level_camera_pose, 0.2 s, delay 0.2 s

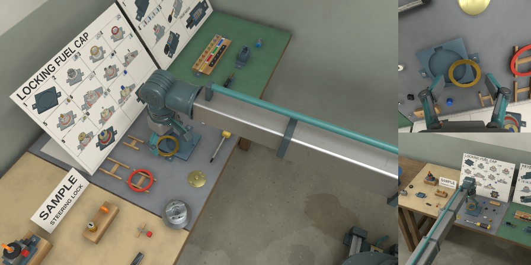R -92 798 534, 0 100 0, -66 0 -75, 84. Base. Camera 828, 1 81 58, 100 -1 0
R477699384500600500434500425084 B500500500

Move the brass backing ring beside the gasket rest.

R477704383
